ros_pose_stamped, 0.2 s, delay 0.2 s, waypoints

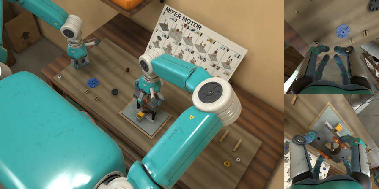R 416 -54 175, 1 0 -100, -1 100 0, 95, tips 0 -54 123, 34 0 122, 0 55 123, -31 0 122. L 377 298 120, 0 0 -100, 26 -97 0, 21, tips 0 17 123, 17 0 123, 0 -17 123, -17 0 123. Base. Camera -55 -352 1034, 45 31 -84, 64 -77 6
right_pose: {position: {x: 0.4159, y: -0.0545, z: 0.1746}, orientation: {x: -0.004, y: 1.000, z: 0.002, w: 0.007}}
right_gripper: {position: 0.0948}
right_thumb: {thumb_x: 0.0000, thumb_y: -0.0536, thumb_z: 0.1225}
right_index: {index_x: 0.0339, index_y: 0.0000, index_z: 0.1224}
right_middle: {middle_x: 0.0000, middle_y: 0.0546, middle_z: 0.1231}
right_ring: {ring_x: -0.0305, ring_y: 0.0000, ring_z: 0.1223}
left_pose: {position: {x: 0.3768, y: 0.2979, z: 0.1197}, orientation: {x: 0.991, y: 0.131, z: 0.002, w: 0.002}}
left_gripper: {position: 0.0207}
left_thumb: {thumb_x: 0.0000, thumb_y: 0.0169, thumb_z: 0.1233}
left_index: {index_x: 0.0172, index_y: 0.0000, index_z: 0.1232}
left_middle: {middle_x: 0.0000, middle_y: -0.0172, middle_z: 0.1229}
left_ring: {ring_x: -0.0168, ring_y: 0.0000, ring_z: 0.1229}
base: {forward: 0.0000, left: 0.0000, turn_left: 0.000}

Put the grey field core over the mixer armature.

right_pose: {position: {x: 0.4159, y: -0.0545, z: 0.1686}, orientation: {x: -0.002, y: 1.000, z: -0.001, w: 0.002}}
right_gripper: {position: 0.0798}
right_thumb: {thumb_x: 0.0000, thumb_y: -0.0129, thumb_z: 0.1126}
right_index: {index_x: -0.0111, index_y: 0.0020, index_z: 0.0944}
right_middle: {middle_x: 0.0000, middle_y: -0.0004, middle_z: 0.1054}
right_ring: {ring_x: 0.0125, ring_y: 0.0020, ring_z: 0.0943}
left_pose: {position: {x: 0.3759, y: 0.2978, z: 0.1197}, orientation: {x: 0.992, y: 0.130, z: 0.003, w: 0.000}}
left_gripper: {position: 0.0210}
left_thumb: {thumb_x: 0.0000, thumb_y: 0.0167, thumb_z: 0.1229}
left_index: {index_x: 0.0179, index_y: 0.0000, index_z: 0.1237}
left_middle: {middle_x: 0.0000, middle_y: -0.0172, middle_z: 0.1226}
left_ring: {ring_x: -0.0167, ring_y: 0.0000, ring_z: 0.1229}
base: {forward: -0.0004, left: 0.0000, turn_left: 0.000}
